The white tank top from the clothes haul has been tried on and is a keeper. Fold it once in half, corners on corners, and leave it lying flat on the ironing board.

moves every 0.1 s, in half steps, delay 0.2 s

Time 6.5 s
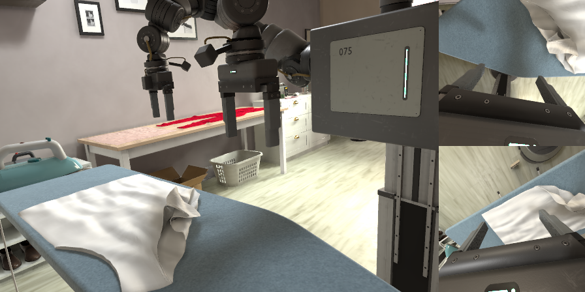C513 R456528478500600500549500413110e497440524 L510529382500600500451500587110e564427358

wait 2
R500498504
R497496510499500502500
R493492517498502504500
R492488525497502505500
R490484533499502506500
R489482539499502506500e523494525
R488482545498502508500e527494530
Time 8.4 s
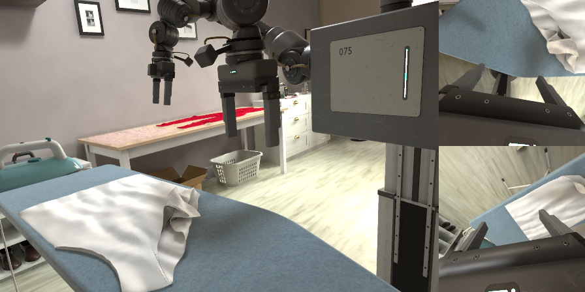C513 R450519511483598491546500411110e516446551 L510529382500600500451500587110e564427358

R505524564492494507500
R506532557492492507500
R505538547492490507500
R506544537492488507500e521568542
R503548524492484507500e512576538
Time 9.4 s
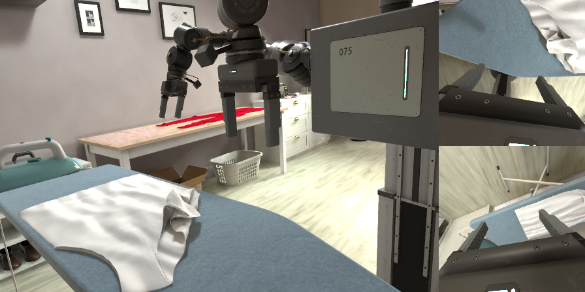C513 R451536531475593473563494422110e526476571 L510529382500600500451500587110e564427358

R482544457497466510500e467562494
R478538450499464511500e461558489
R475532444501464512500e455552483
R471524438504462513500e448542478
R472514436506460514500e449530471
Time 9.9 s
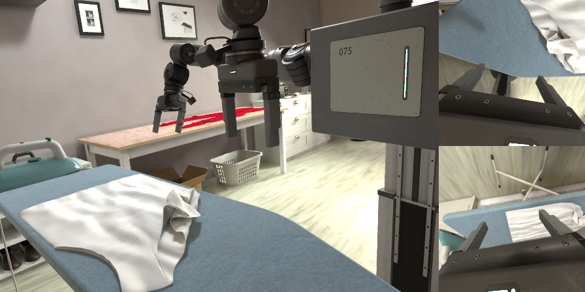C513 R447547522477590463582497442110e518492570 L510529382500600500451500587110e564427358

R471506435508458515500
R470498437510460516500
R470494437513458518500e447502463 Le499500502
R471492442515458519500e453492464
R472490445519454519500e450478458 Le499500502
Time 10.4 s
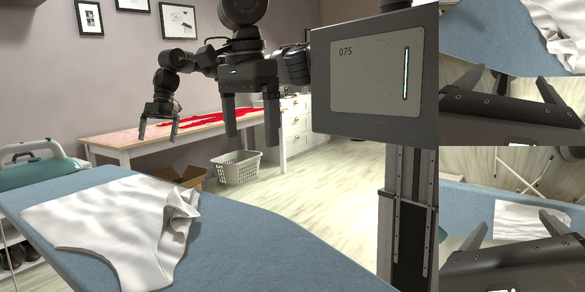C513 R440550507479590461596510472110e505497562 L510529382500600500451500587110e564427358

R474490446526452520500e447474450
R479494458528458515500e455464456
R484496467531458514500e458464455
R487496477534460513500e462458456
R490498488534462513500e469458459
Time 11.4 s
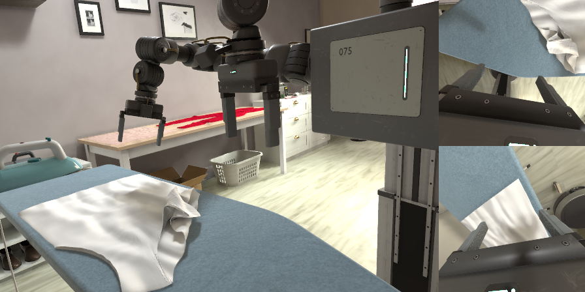C513 R431547494476596490586526545110e489480544 L510529382500600500451500587110e564427358

R489480521528480508500e496460478
R489478521524484506500e499462481
R492480520521486507500e499468484
R493480519518490505500e500472487
R493484517516492504500e501478489
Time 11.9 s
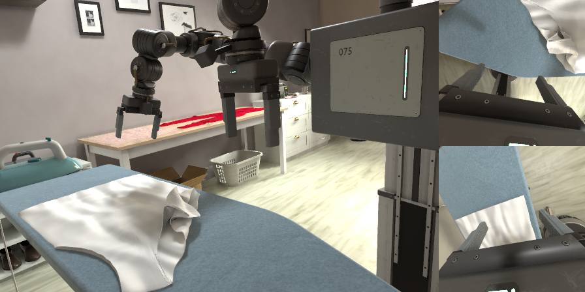C513 R429542499470595507575519563110e488471539 L510529382500600500451500587110e564427358

R495486513512494502500e500482491
R497490510508494502500e501488494
R499492506e503492499
R500496504502500501500
R499500502502500501500
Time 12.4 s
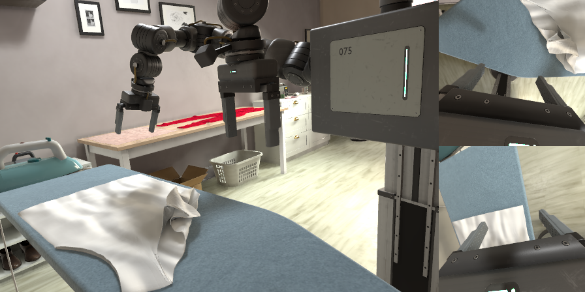C513 R427539502467593514570514570110e488467537 L509529382500600500451500587110e564427358

R500500500
hold
hold
hold
R500506500500500500460 L499510502504498505460
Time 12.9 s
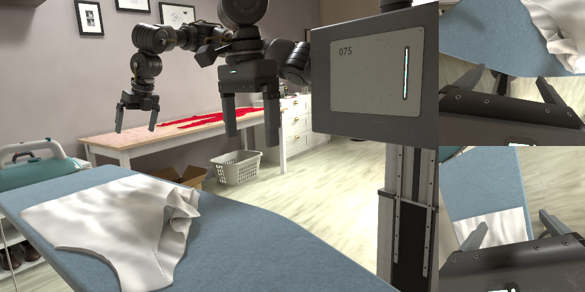C513 R427539503467593515570514570110e488467537 L509529382500600500451500587110e564427358

R498516504503500499460 L495524504510496512460
R495532506505500498460 L488548510522490523460
R492544507510500498460 L480566512532486535460
R493554505511502497463 L476580517538484540460
R493556505511502497500 L474580520540484541469e473584391
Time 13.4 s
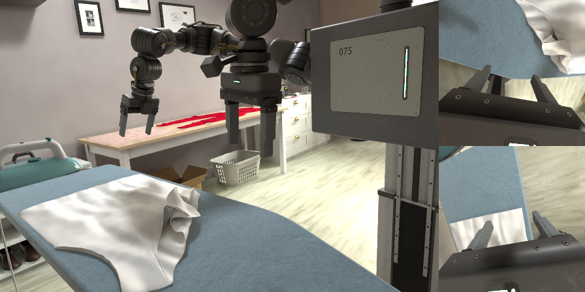C513 R426544504467593518570511570070e486469536 L508536384487599511448484584072e563431348

R495556506510500498500 L469578525540484541500e469608391
R495556509510500498500 L467576528540484541500e468624397
R495556506510500498500 L463572532537482542500e467636413
R495554504510500498500 L461566532536482539500e470644428
R499548502507500499500 L466556527527486530500e476624451
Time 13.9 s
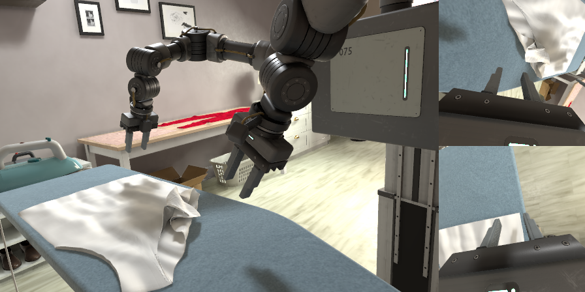C513 R425557505470592526571504570047e482473530 L500555390454581536450443565041e556456324

R500538500505500498500 L470546523518492521500e479596476
R500524500 L476528519e482560495
R501516503 L485518515503498506500e487532502
L492506507
hold
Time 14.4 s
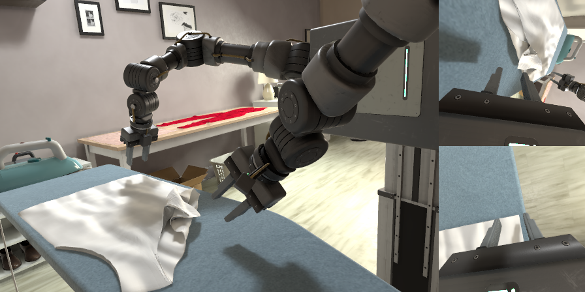C513 R424566505471591530571500570047e479476526 L493564395439567543456427552041e551476319

L500500500
hold
hold
R500504500 L497504505499500502504
R501508498 L492510511500500504500
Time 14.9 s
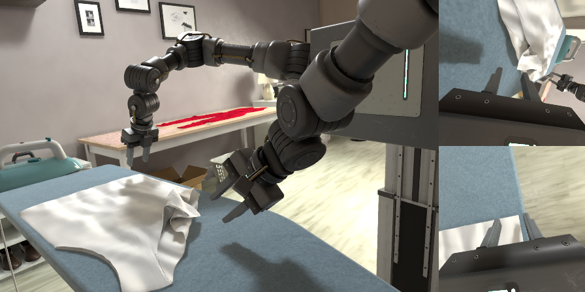C513 R425566505470591530571500570047e479477527 L493565395439567543456427552041e550476319

R504514497 L483522525501498512500
R504518497 L474528534501496516500
R504522497 L464528540501496516500
R502524496 L456520540501496512500
R503524499e496520500 L454510537
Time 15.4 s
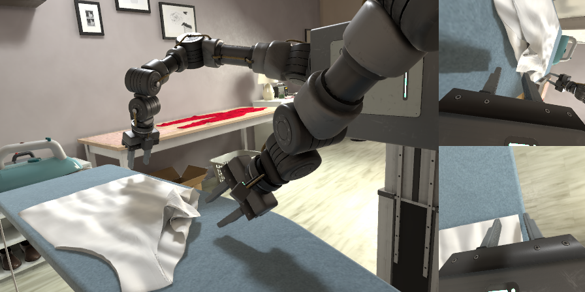C513 R425569505470591530571500570047e478478526 L489570401433561542462423551045e546485323

R503522499e496522500 L456504533
R502516501e496520500 L460498524499500502500
R501512498 L468500517
R501508498 L478498511
R501506498 L487500507
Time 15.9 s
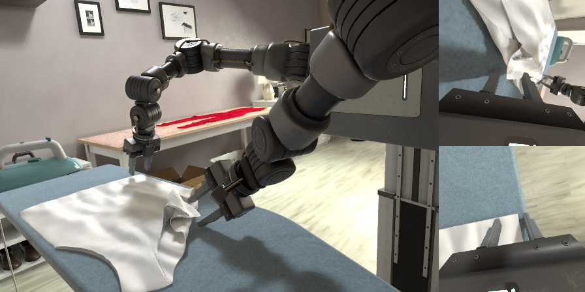C513 R425574505471591530571500570047e477482526 L478571408430559541464422551045e541489331

hold
hold
hold
hold
L501500498500500500460
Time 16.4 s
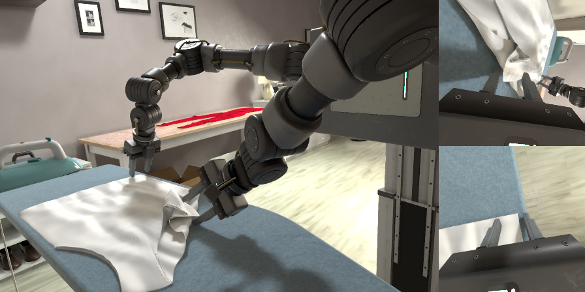C513 R425575505470591530571500570047e477483526 L477571409430559541464422551045e540489332

L500500500500500500460
L500500500500500500460
L500500500500500500460
L500500500500500500472
hold
hold
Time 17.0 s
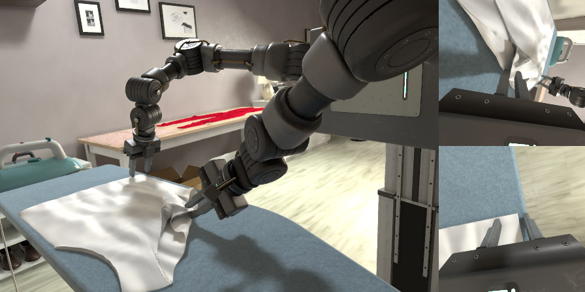C513 R425575505470591530571500570047e477483526 L477571409430559541464422551003e540489332

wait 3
R500502500
R500508500 L501498498
R500514500
R500516500
R500514500
R502514501500500500500
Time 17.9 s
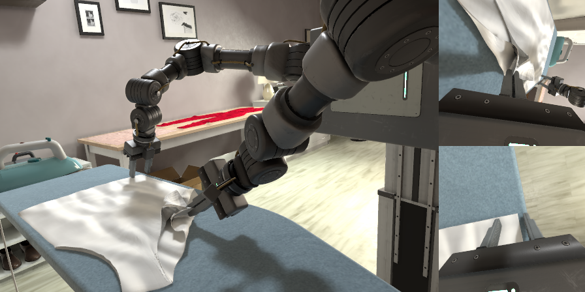C513 R425577505470591530571500570047e477484526 L477571409430559541464422551002e540489332

R502512501
R502510501
L497502501
hold
hold
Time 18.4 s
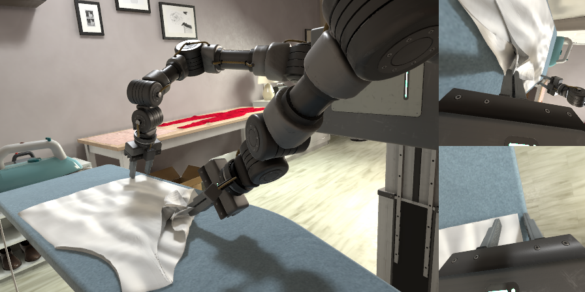C513 R425577505469590530571501570047e477484526 L477571409430559541464422551002e540489332

R500510500502500496460
R500510500502500496460
R500510500502500496460
R503510504502500496462
hold
hold
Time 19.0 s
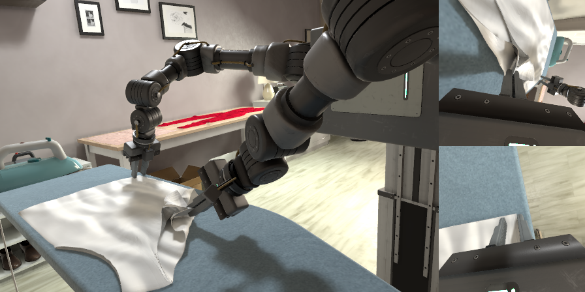C513 R425577503469590530571501570010e477484525 L477571409430559541464422551002e540489332

L499500502
R503512508
hold
hold
hold
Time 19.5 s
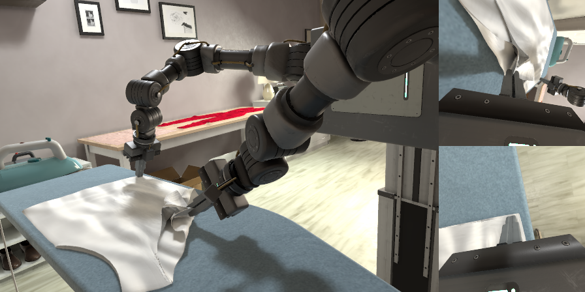C513 R425577504469590530571501570000e477484525 L477571409430559541464422551002e540489332

R503500508502500496500 L505498503501500498500
R504490509503500495540 L515494501502500496500
R501484507500500496540 L536490501505502494500
R499480502497500501540 L552488500506502492500
R498482499496500503540 L564492497507502490500
R498486499498500504532 L566496498507502490500e514486478
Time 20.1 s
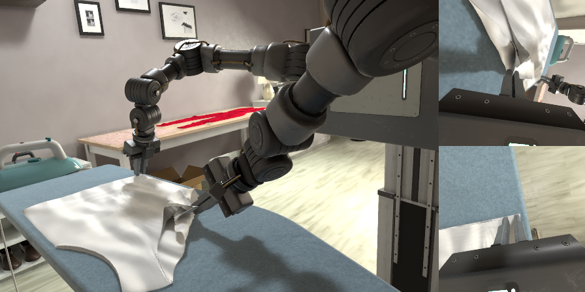C513 R425575505471591529571500570026e477483527 L483570409433560543462422549002e542487329

R497496501 L568502499507504490500
R497502501499500502500 L565506500508504489500
R500506500 L565510500508502489500
R501506498 L564510497508502489500
R503508499 L557510498506502492500
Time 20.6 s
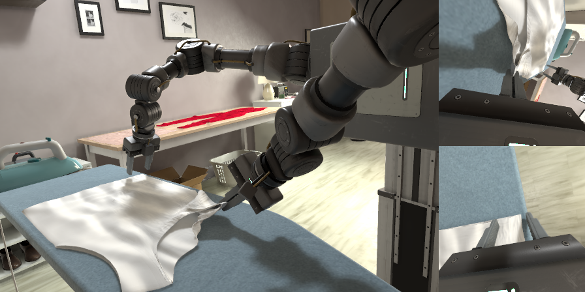C513 R424573505469591528571502570058e478483528 L498570409439563548456423546002e545486323

R500508500 L546508499505502494500
R500510500 L531508501503502495500
R500510500 L518504500502502496500
L509502500
L504500500501500498500
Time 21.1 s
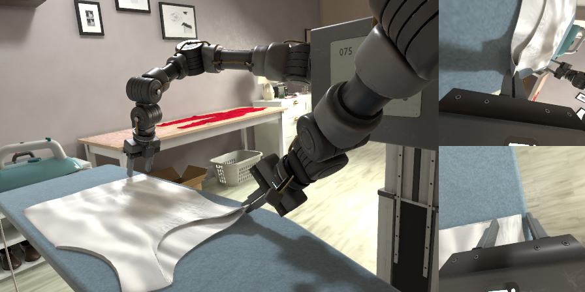C513 R425575505469591528571502570058e478484527 L508572409443564551453423544002e548489319

hold
hold
hold
R500504500
R502512496
R505516496
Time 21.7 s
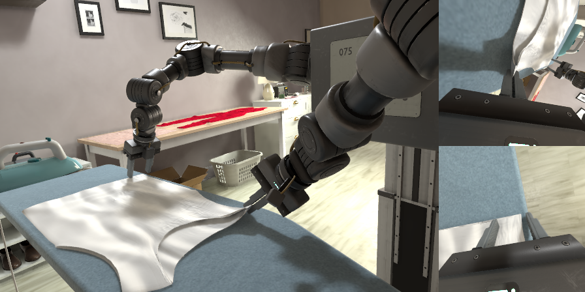C513 R425576505469591528571502570058e478484527 L508572409443565551452424543002e548489319

R504518497
R503518499
R503516499
hold
R503514499
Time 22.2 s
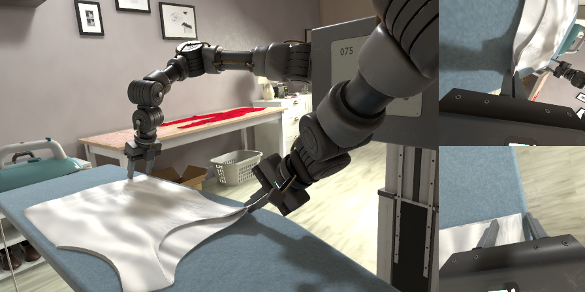C513 R425577504467590528572504570058e477485527 L509572409443564551452423543002e548489319

hold
hold
R501514498501498494460
R501514498501498494460
R503514499500498496460
R506514505503498495490
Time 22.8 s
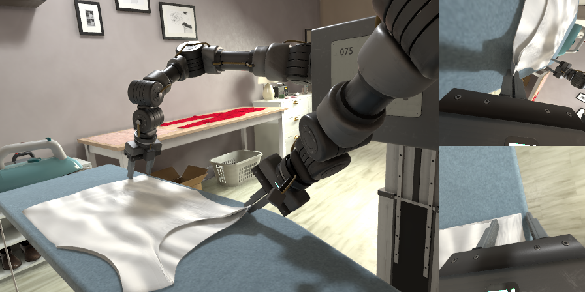C513 R424577503467590528571504570046e477485527 L509572408443564551452424543002e548489319

R507514508503500495490
R501516507502500496490
R498514504499500497490
R498516504500498496493 L496502500
R498516504500498496492
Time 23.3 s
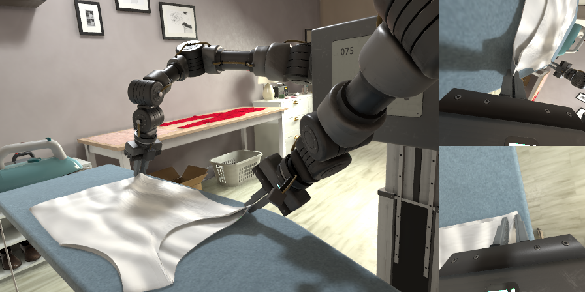C513 R425577504468590528571503570015e477485527 L509572409443564551452423543002e548489319

R498514504501500498492
R497514505501500498493
R498514504501500498495
hold
hold
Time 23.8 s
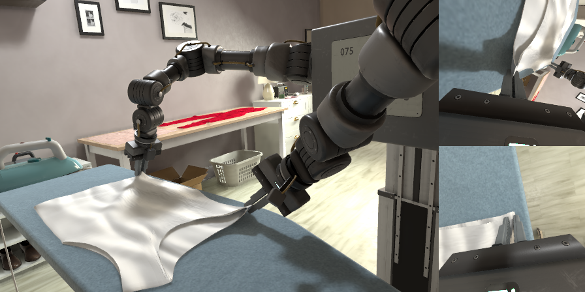C513 R426577504468591528571503570004e477485527 L509572408443564551452423543002e548489319

R496514503
hold
R496514503501500498490
hold
hold
hold
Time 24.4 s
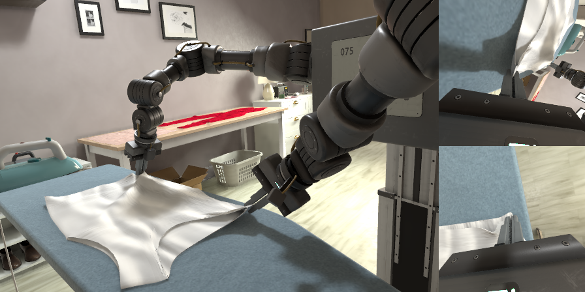C513 R426577504469591529571502570003e477485527 L509572409443564551452423543002e548489319

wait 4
R497508501 L497496501504496497500
R497500501498498499500 L497490501508492493500
R498484499 L500478500514484487500
R499466497 L505466498519478481500e505460498
R505452496 L511458497524474479500e508452497
R507448495499500502500 L513456496525474477500e512454495
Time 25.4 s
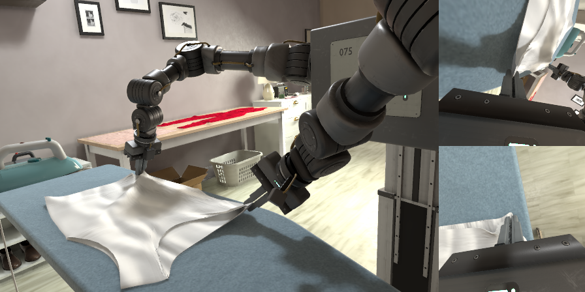C513 R425575504469591528571503570002e478483528 L509569409443564551445424535002e549486319

R508450493 L513460496525474477500e513460498
R506450492498500504500 L511458497524474479500
R505450494498500504500 L511460497522474480500
R508450493495500504500 L511460497520476479500
R508450493495500504500 L513460496517478480500
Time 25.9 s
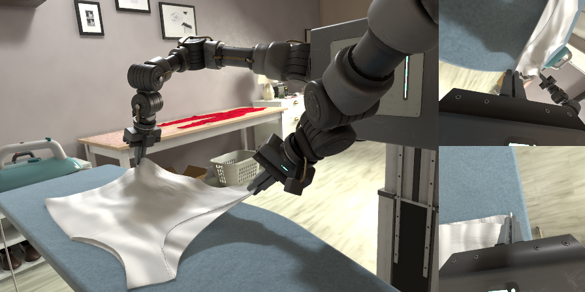C513 R427563502467591527571505571002e480478530 L511559408444564552428431507002e551475318

R511452492 L516458495515480481500
R509452491496500503500e512468506 L516460495512480481500
R509452491495500504500e514460503 L514462494512480481500
R509450491495500504500e515462506 L515462497514480482500
R511452492496500503500e514472507 L516460495515480481500
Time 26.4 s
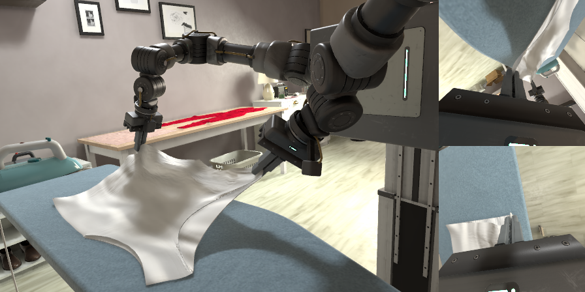C513 R428552501465591524570509571002e483472533 L514550407445566551418444485002e555462321

R512452490496500503500e513472505 L516460495515480481500
R512452490495500504500e516468504 L516460495515478481500
R512450490497500505500e517464502 L516460495514478482500
R512450490497500505500e517466502 L517460493514480482500
R512452490496500503500e518464500 L519462494514480482500
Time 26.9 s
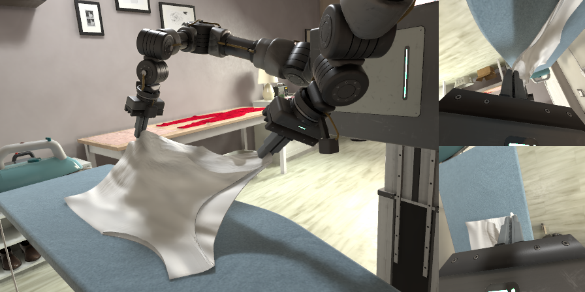C513 R431540499462590520570514570002e487464534 L518540406447569550415460465002e561449323

R513452489496500503500e520464501 L517462493515480481500
R513452489495500504500e520464501 L517462493515480481500
R512454490e520468501 L517462493515480481500
R511460492496500503500e518472500 L516466495511482483500
R510468494496500503500e515478501 L513474496509486487500
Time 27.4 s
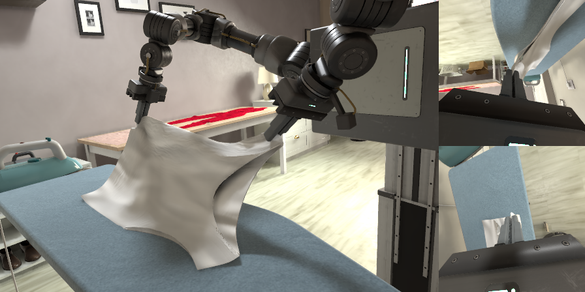C513 R434529496459589518569518570002e492456535 L522531404449571549418478448002e570439324

R507476495 L508482497506490492500
R502486496 L505488498505494496500
R499494497
hold
hold
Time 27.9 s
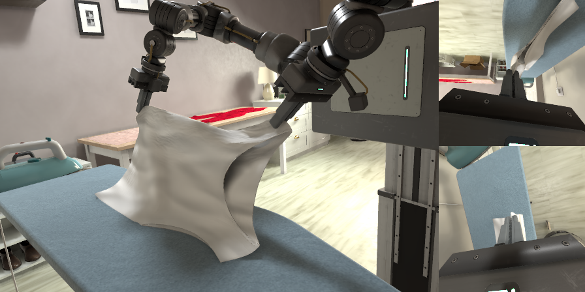C513 R435523495457589516569520570002e494453535 L524526403450572549422487439002e575434324

hold
hold
hold
hold
hold
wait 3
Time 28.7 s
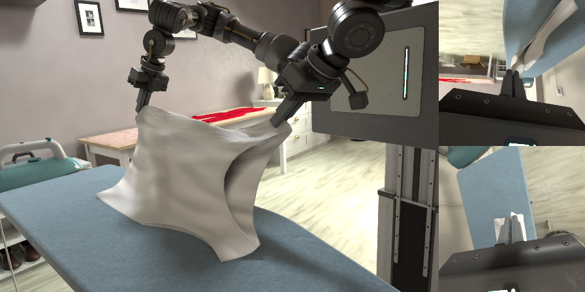C513 R435523495457589516569520570002e494453535 L524526403451572549421487439002e574434324

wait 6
R503504499 L500506500502498496500
R503512499 L499514497505494496500
R502526501503502499500 L497526496508488493500e480518499
R502538501505502496500 L497538494512484490500e475526496
R503546499506500497500 L497544494514482487500e470536493
R501548498505500496500 L496548491514482487500e469544486
R501548498506500497500 L495546493514482487500
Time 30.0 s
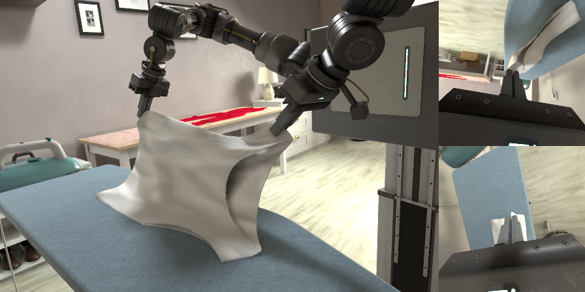C513 R436529495459589519570517569002e492455533 L524533403451571550427497432002e570439323

R501546498505502494500 L494546490514480487500
R499546497508500493500 L492544489514480487500
R497546494508500493500 L492544489514480487500
R493546492509500491500 L489544487516480486500e483560468
R492546489509500491500 L488542485518476482500e489570460
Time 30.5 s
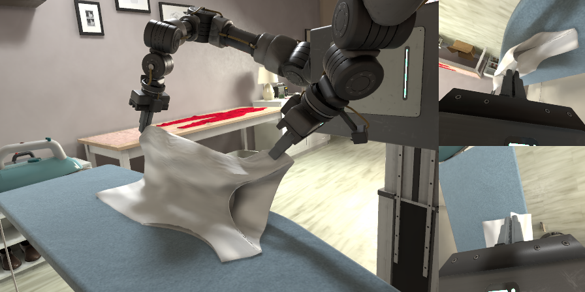C513 R436540494463590524571510570002e486458527 L522543401451571550439512422002e563451319

R487542486509500491500 L483540480519474481500
R483538480509500491500 L482536477519474481500
R480534478509500491500 L479534476519476481500e504554466
R478534477509500491500 L477532475520474479500e509560462
R474532475509500491500 L475532474520474479500e509556466
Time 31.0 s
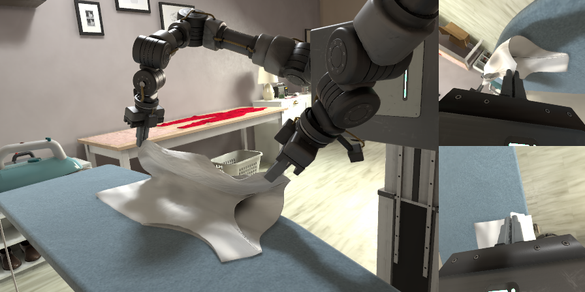C513 R432550491470590531571499570002e480461516 L518553396451571551458533415002e562465310

R475530474509500491500 L477530475520474479500e508544475
R475530474509500491500 L477530475518472478500e505536482
R474530475508500493500 L475530474518470478500e505530487
R474528475508500493500 L475530474518470478500
R474530475509500491500 L475530474519470476500
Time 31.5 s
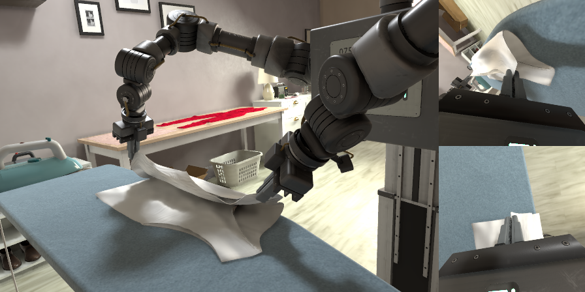C513 R426558485477590537571489570002e474466500 L512560390452571552485551416002e564476304

R474528473509500491500 L475528474519470476500
R474528473509500491500 L474528473519470476500
R474526473509500491500 L475528471518472478500
R473526475509500491500 L475526471517474480500
R472524472 L475522471515476481500
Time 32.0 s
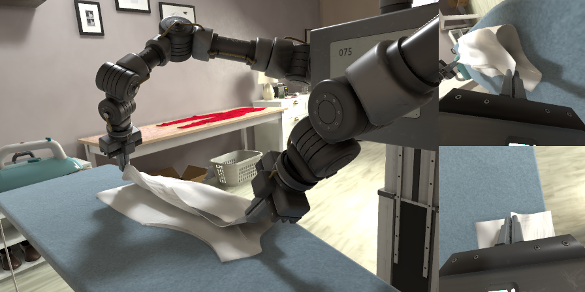C513 R420565478484588544570479568002e470474484 L506567384454572552516564425003e565483302

R473522470504498497500 L471520469515476481500
R473518470 L473516470515476481500e497508501
R475516474 L474512473511478483500e497506501
R478512477 L478508477509484487500e496504503
R482510482 L481506481506488489500
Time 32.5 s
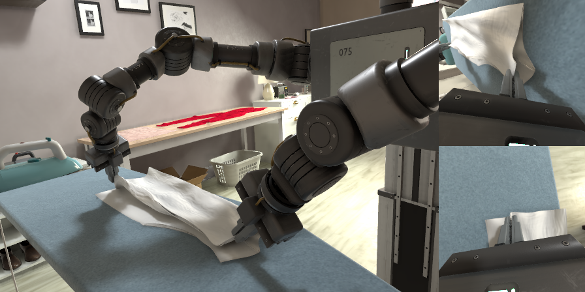C513 R414570472486588546569475568002e470483469 L500572377455573552539568438003e565486301

R486506488 L488504485
R491502491 L493502492
L496502495500498500500
hold
hold
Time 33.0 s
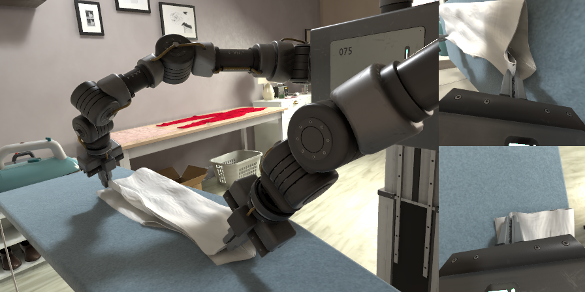C513 R411571469486588546569475568002e470488463 L497572374456573552545568442003e565487301

hold
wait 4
R486498484492502507500 L503502495500498500500
R474496468486502513500 L505504491502498501500
R473504466487500511500e498516499 L504506488504498502500
R483516476 L503504490
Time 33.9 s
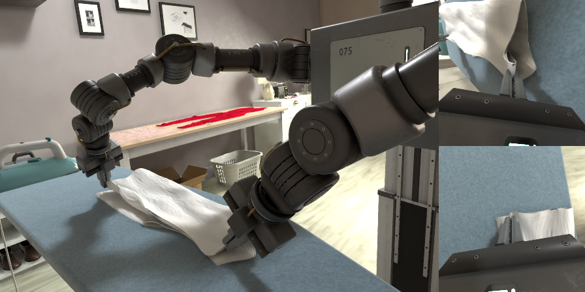C513 R409571466483589543570480569002e470487464 L497573374455572552545569443003e566488300

R492518489 L502504492503498499500
hold
hold
hold
hold
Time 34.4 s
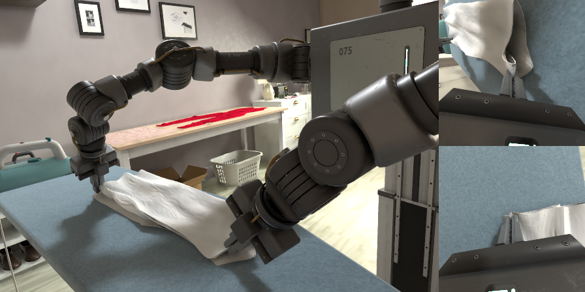C513 R406573463481589540570483569003e470491462 L497573372454571554545571445003e568490298

hold
hold
hold
hold
hold
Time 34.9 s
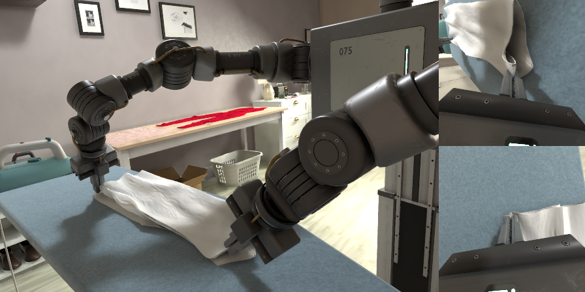C513 R406573463481589540570483569003e470491462 L497573372453571553545571445003e568490298

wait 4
R498502499499500502519 L501502498498500499513
hold
hold
L500498500
R500498500
hold
hold
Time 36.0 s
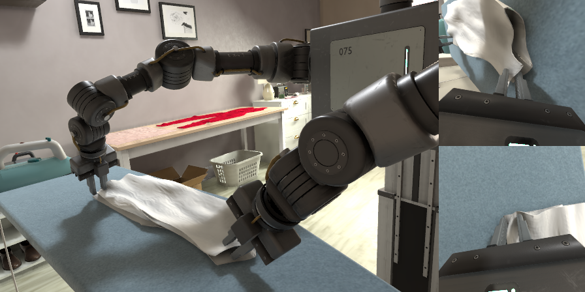C513 R406573463480589540570484570022e470491463 L497573372454571553545570445016e568489298

L500498500
R498502499500500500504 L500498500500500500507
R496504498496500503500 L504498497
R494506495495500506500 L508500493
R486506488486500513500 L514496487
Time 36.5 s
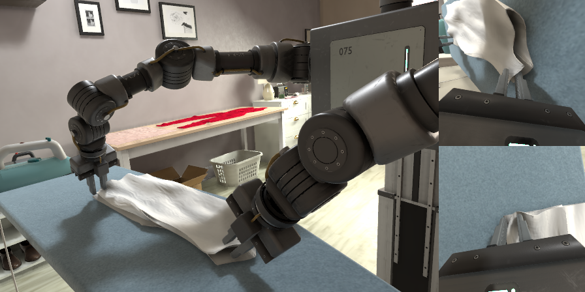C513 R406573463480590540570485570025e470491463 L498573372454571553545570445022e568489298

R481502481482500518500 L521492482
R478484482481500519500e492480559 L527484474e539500473
R481464488485500517500 L536478469e548500469
R492442503487500511500 L542466468498500499500e551486470
R504430518492500507500 L547454475496500498500
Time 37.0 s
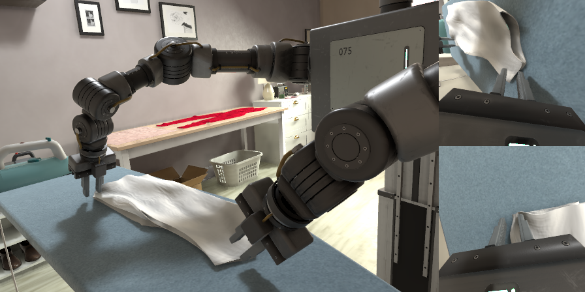C513 R402572460469591529571502570026e469487474 L503571367454571553545570445023e575489293

R516424535495500506500 L549442485493500496500
R518422543495500506500 L547430495491500495500
R519422546495500506500 L545424501489500494500
R518426543494500503500 L541426503489498494500
R518432539496500503500e520452560 L537434503489498494500
